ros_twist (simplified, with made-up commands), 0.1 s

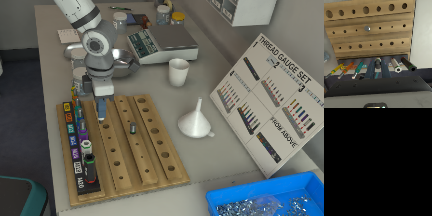R 546 -45 168, 0 1 -100, 37 -93 -1, 17. Base. Camera 694 -756 782, 2 77 -63, 99 6 10

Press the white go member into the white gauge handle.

twist: {linear: {x: -0.048, y: -0.211, z: 0.032}, angular: {x: 0.00, y: 0.00, z: 0.00}}
gripper: {position: 0.000}
cmd_vel: {linear: {x: 0.000, y: 0.000}, angular: {z: 0.00}}
